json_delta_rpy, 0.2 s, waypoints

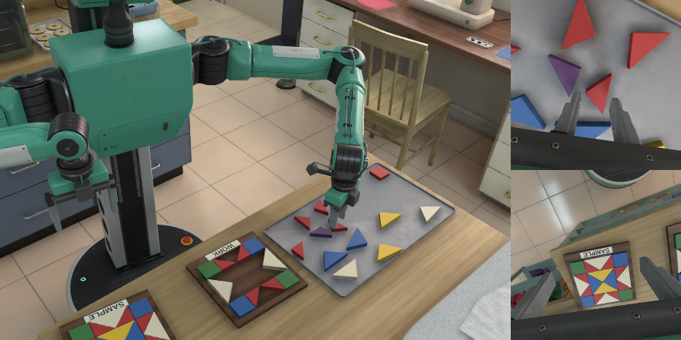R 443 -233 1042, 0 0 -100, 0 100 0, 110. L 535 406 825, 1 0 -100, -41 91 0, 37. Base. Camera 1350 -375 1853, -67 41 -62, 50 86 4

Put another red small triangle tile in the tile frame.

{"right": {"position": {"x": -0.1, "y": -0.1, "z": 0.0}}, "left": {"position": {"x": 0.3, "y": 0.0, "z": -1.0}}}
